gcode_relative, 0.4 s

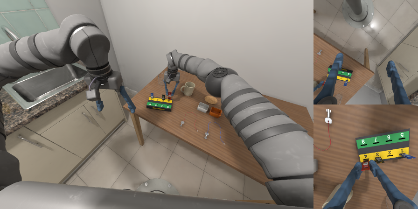R 685 -49 909, -7 0 -100, 12 99 -1, 20. L 368 193 1092, 0 0 -100, 0 100 0, 124. Camera 99 6 1425, 67 5 -74, 7 -100 0

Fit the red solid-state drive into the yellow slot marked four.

T1 G91 G1 X-0.4 Y0.1 Z-1.1 A0.0 B0.0 C0.0 S11.5
